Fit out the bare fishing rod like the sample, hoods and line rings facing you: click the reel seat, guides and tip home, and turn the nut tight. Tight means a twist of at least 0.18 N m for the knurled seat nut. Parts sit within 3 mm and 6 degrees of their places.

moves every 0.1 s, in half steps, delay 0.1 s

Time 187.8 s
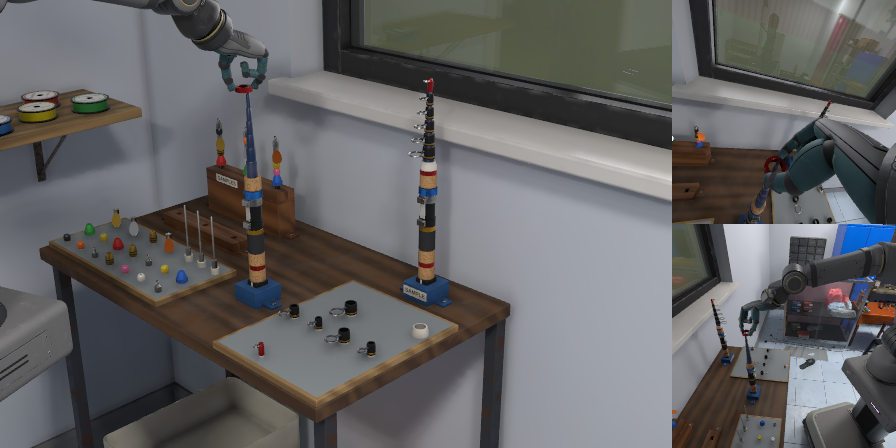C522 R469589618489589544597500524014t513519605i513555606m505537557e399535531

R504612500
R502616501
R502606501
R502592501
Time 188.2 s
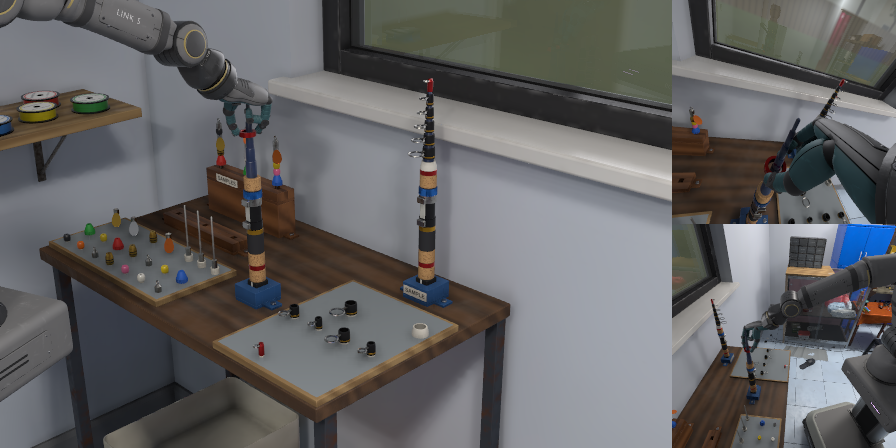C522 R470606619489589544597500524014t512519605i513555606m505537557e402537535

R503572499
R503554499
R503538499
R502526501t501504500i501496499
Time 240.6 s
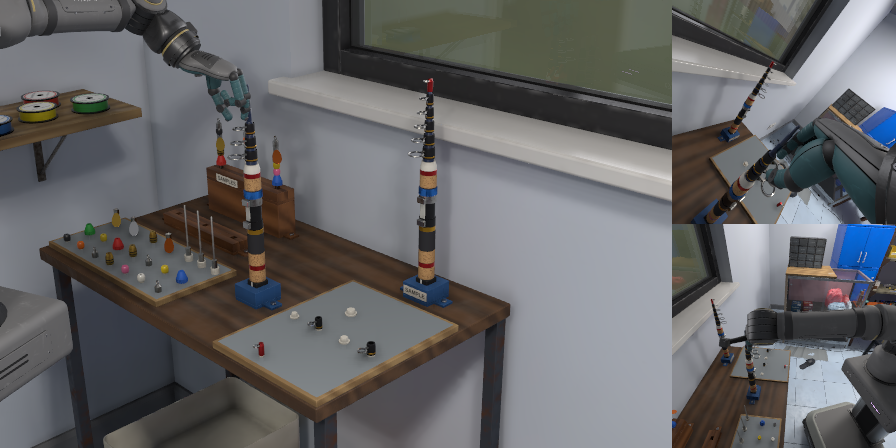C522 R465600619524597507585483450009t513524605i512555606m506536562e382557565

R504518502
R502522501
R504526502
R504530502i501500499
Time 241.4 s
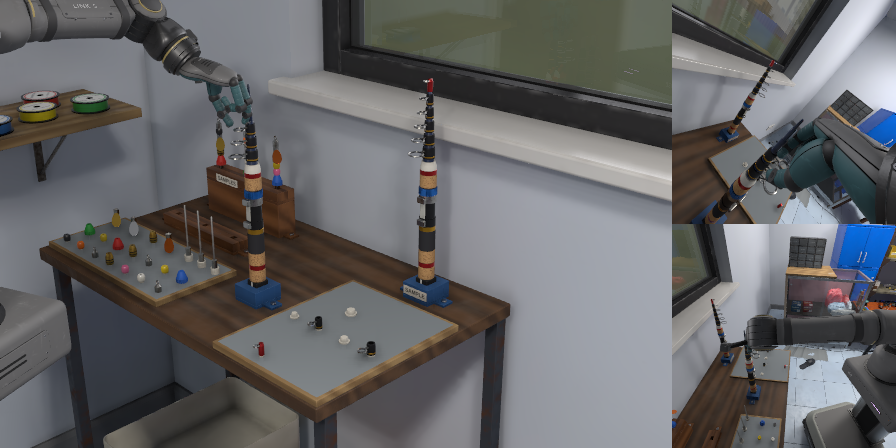C522 R465602619526596506584481449009t513524605i514555604m506536563e382558566

Ri499499502
R503524504i499499501
R501508503i499500501
R500492500
R495482487
R492476470
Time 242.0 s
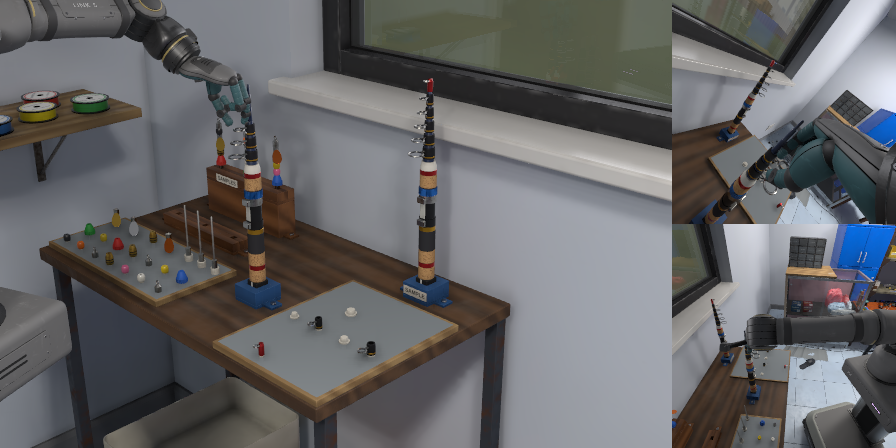C522 R465602620525597506584481450009t513524605i513555605m506536563e382558566

R497480447504498502500
R508494428504498500500t500499500i500501500
R530516415506496501500
R549536408508496502500
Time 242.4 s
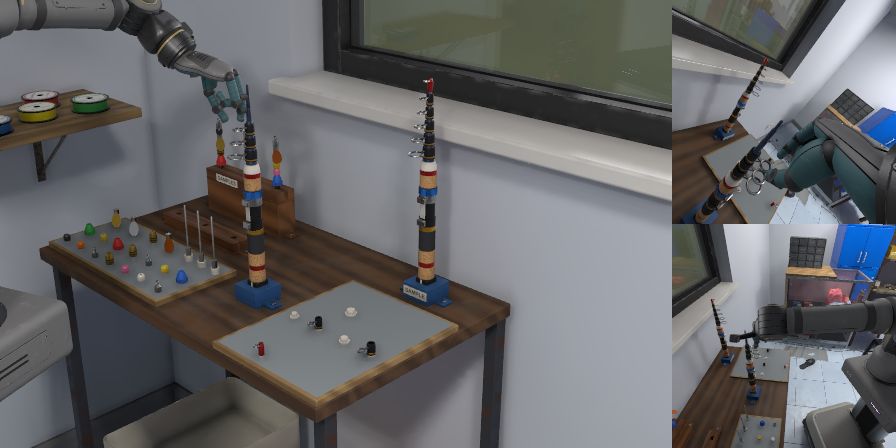C522 R464599614524597507585483450009t513524605i513555606m506536563e378551561

R563556411510496503500
R571568417510496503500
R575576423511498501500
R574582429513498502500
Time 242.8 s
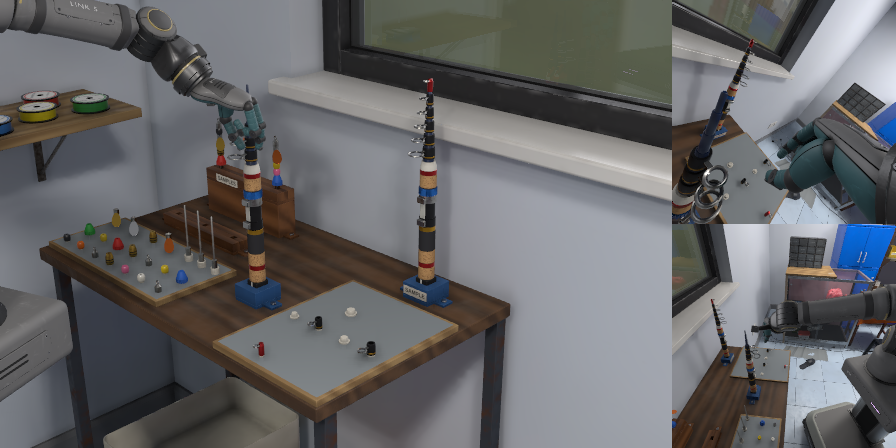C522 R472605599523597512586486451011t513523605i513556606m506536563e379546555

R573586436513498502500
R573588440513500502500
R574590443513502502500
R572592444513504502500
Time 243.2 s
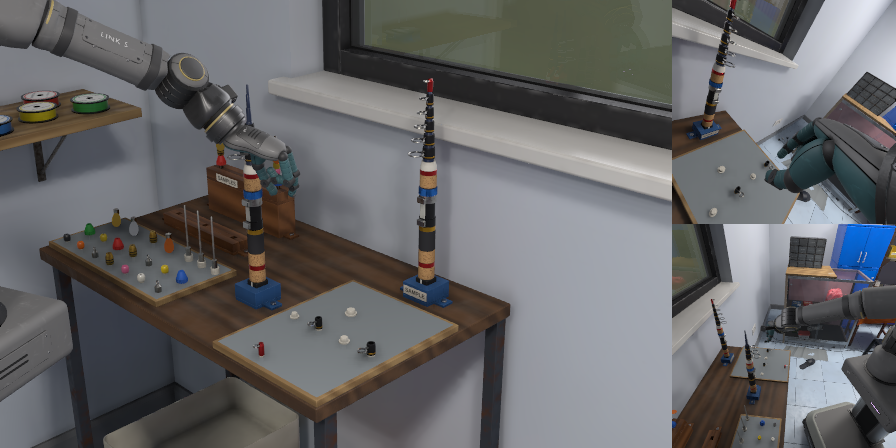C522 R485620586522596519587490452011t513523605i513556606m506536563e387548557

R571594445513504500500
R568596446513506500500
R567598448513508500500
R565598449513510502500
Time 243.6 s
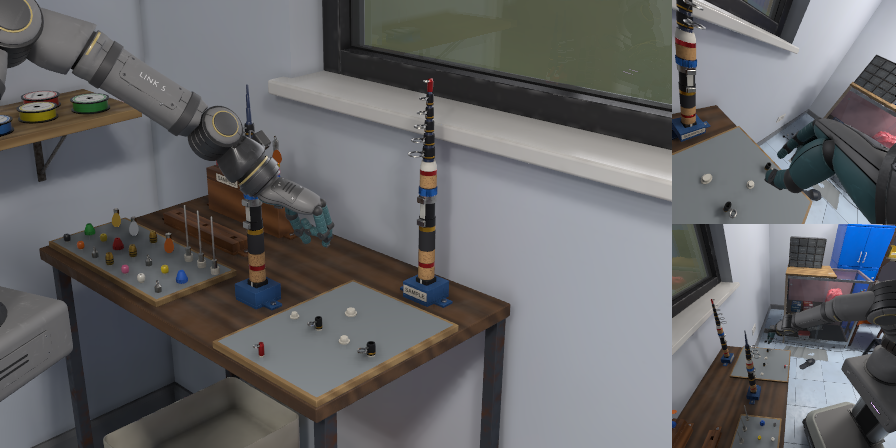C522 R499638576522594527586495449011t513523605i513556606m506536563e400554560

R558596453511510501500
R549592459509510500500
R534578472
R519562483504504500500
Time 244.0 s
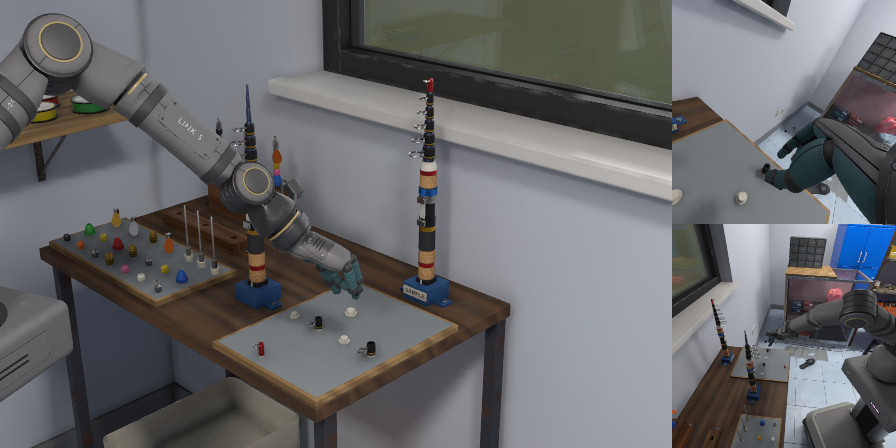C522 R509655567523592532583499444011t513523605i513556606m506536563e415564561

R508538493
hold
hold
hold
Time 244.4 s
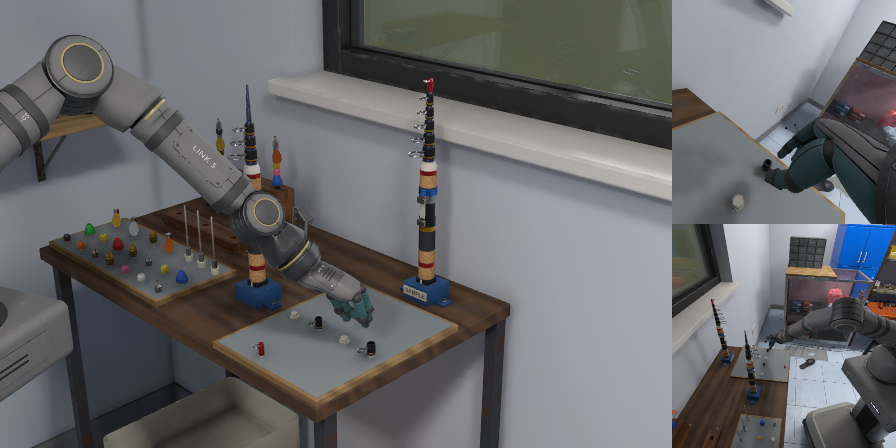C522 R512664565524591533582500442011t513523605i513556606m506536563e419570561

R516508499
R531520500
R534536499
R525542499
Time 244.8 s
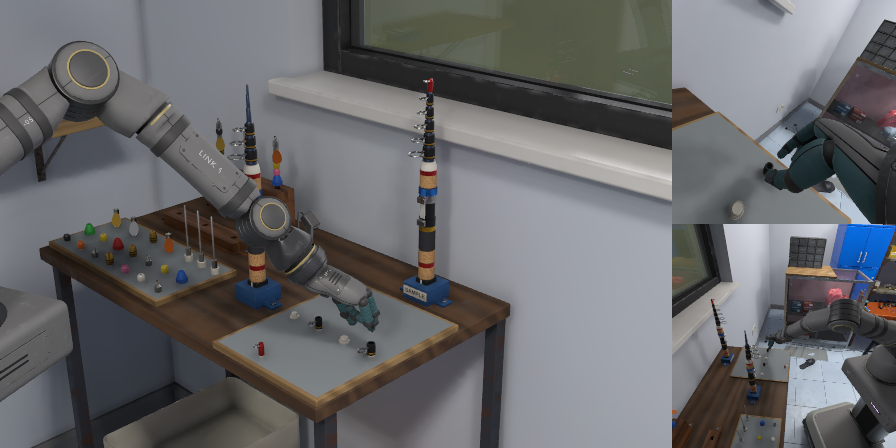C522 R515666565523591533582500442011t513523605i513556606m506536563e421572561

R512542499
R505536498
R502528501
R500522500
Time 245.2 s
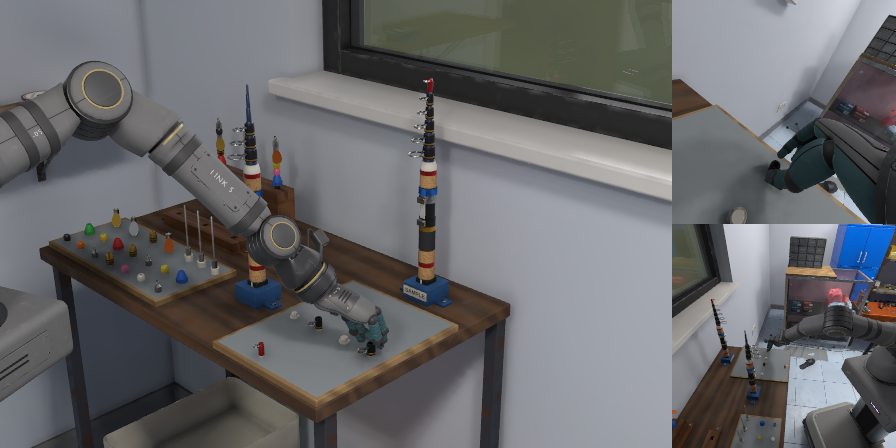C522 R517672565523591533581500442011t513523605i513556606m506536563e425578561

hold
hold
R500500500
Rt500504500i500496500
Rt500506500i501494500
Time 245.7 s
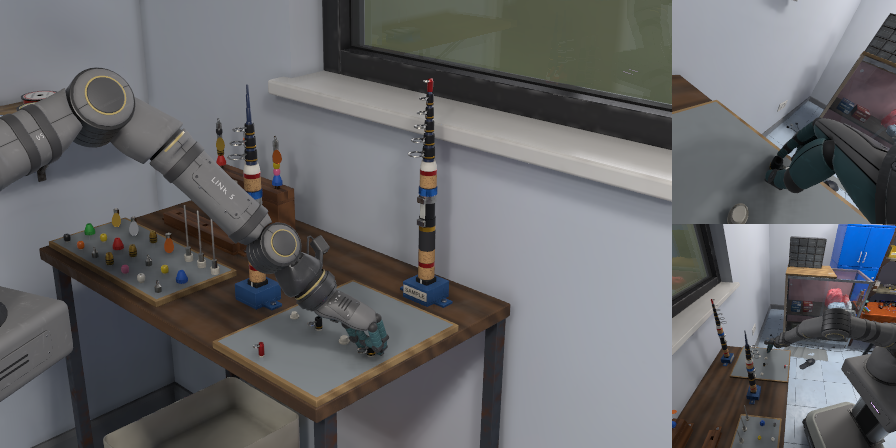C522 R517675565524591533582500442011t513523605i513556606m506536563e425581561

Rt500506500i501494500
Rt500506500i501493500
Rt500502499i500497499
Rt501506498i501494498m500500498
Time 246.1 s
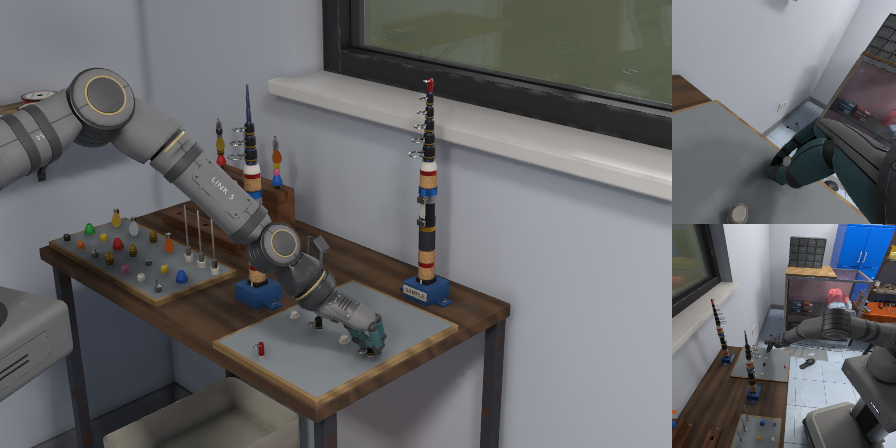C522 R517675565524591533582500442003t513528605i513551606m506536563e425581561

Ri501494497m500500497
Rt501507498i501493498
Rt500507498m500500497
hold
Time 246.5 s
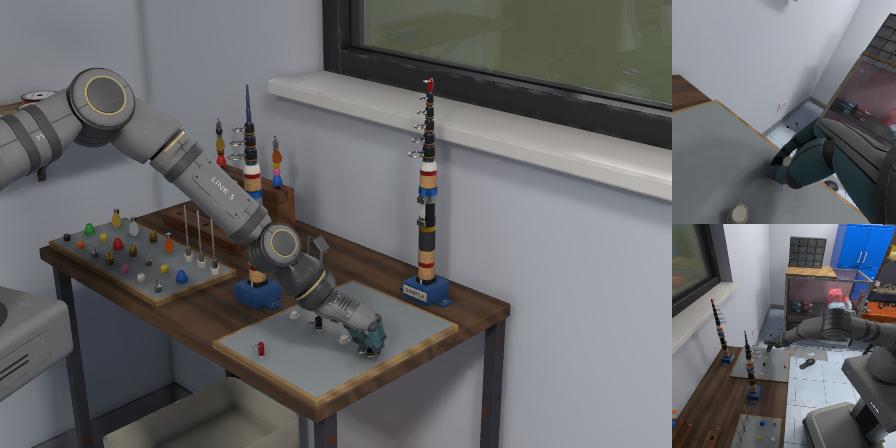C522 R517675565524591533582500442002t513528605i513550605m506536560e425581561

hold
R500488500m500500498
R500472500
R496444505498502499500
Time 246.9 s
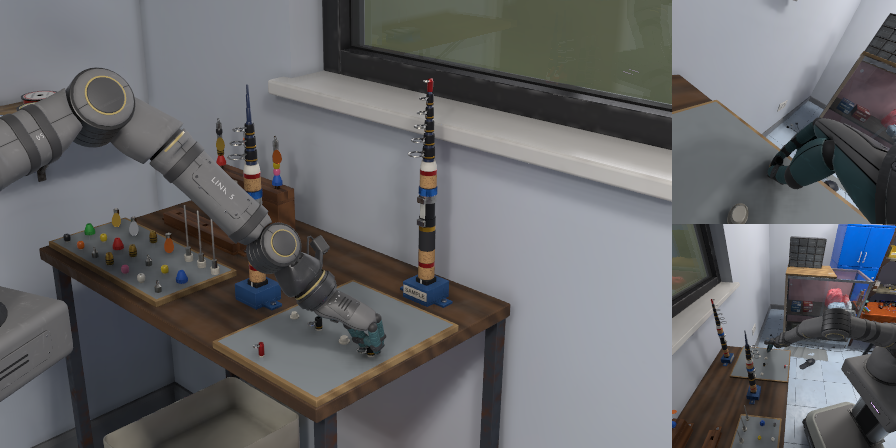C522 R517675565524591533582500442002t513528605i513550606m506537558e425580561

R489422508
R479400516
R469384523
R459378529
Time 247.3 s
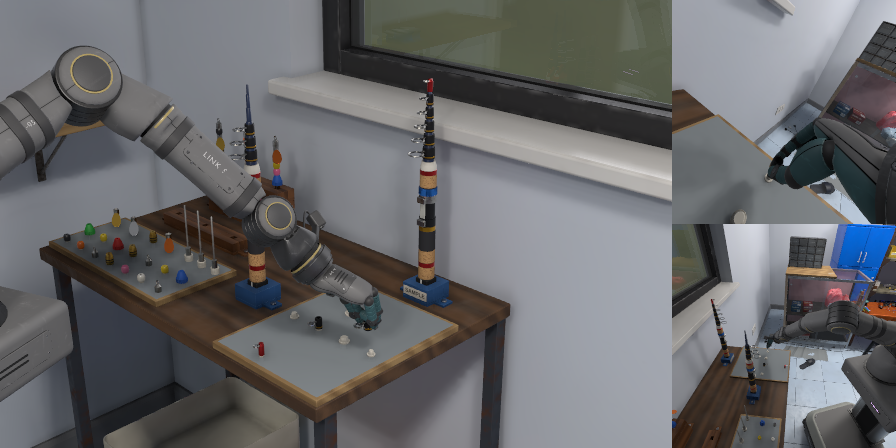C522 R516665566524591533581499441002t513528605i513550606m506537557e421571561

R455378534e434416481
R452380539e434424477
R451380541500498500500e433432474
R449382546
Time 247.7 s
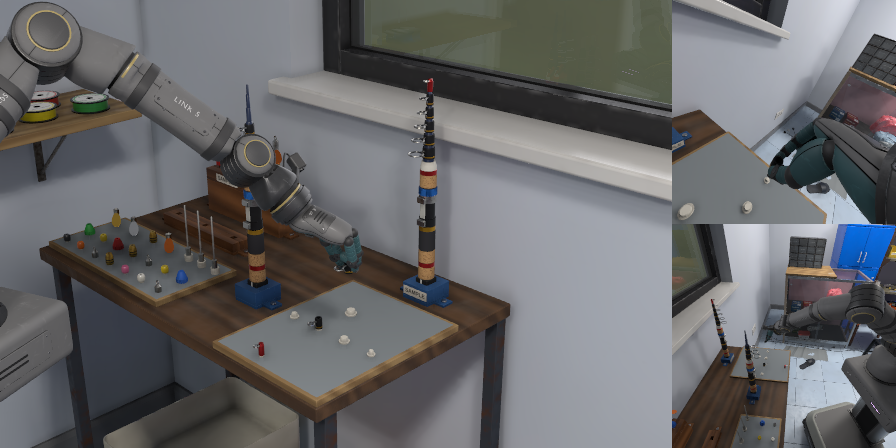C522 R508642572524591533581499441002t513528605i513550606m506537557e410557558

R448386548
R448388553499498502500
R447390554
R446390556500498500500
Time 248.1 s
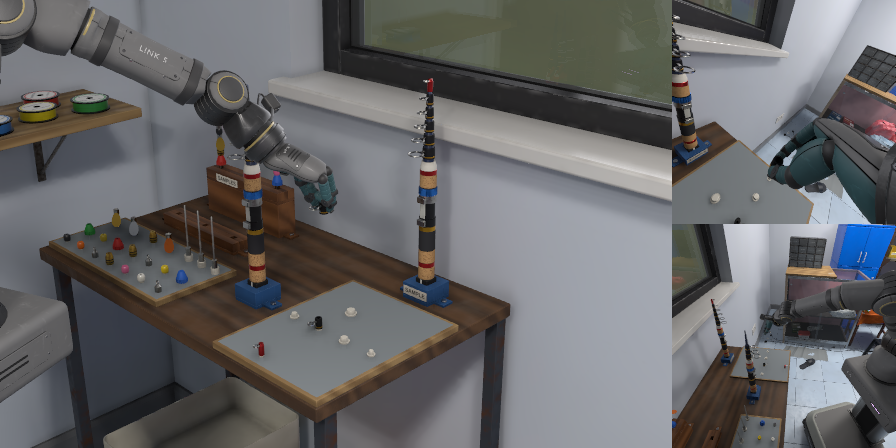C522 R500624579524591533582499442002t513528605i513550606m506537557e398547554

R443394559500498500500
R441396562
R440398564
R439402571
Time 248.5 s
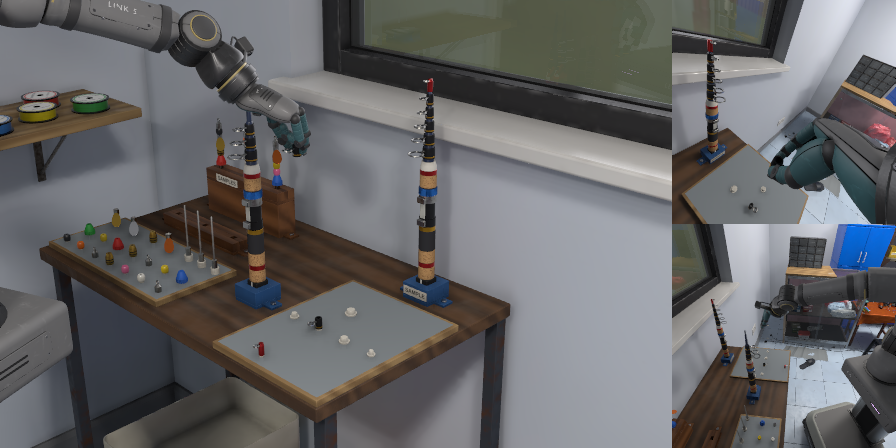C522 R489602591523591533582499443002t513528605i513550606m506537557e389542549

R438406572
R436414578
R435426580
R439450575500502500500
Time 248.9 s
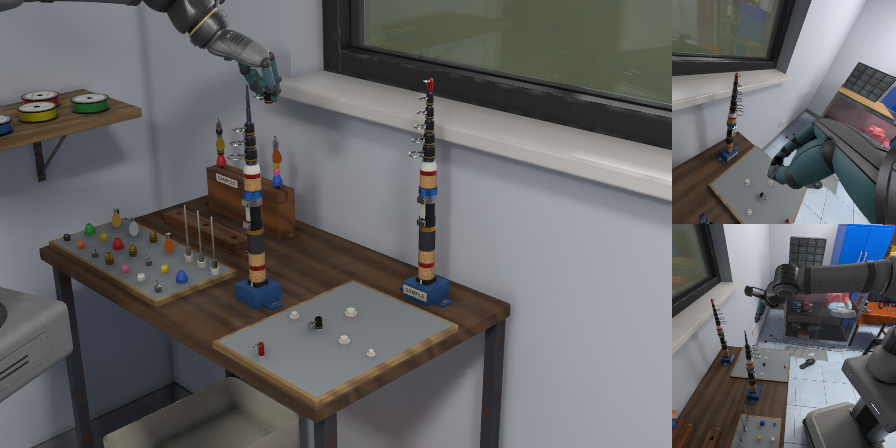C522 R478585603524591533582499443002t513528605i513550606m506537557e385541549

R449474564
R466500543
R481518526502502501500
R494520513
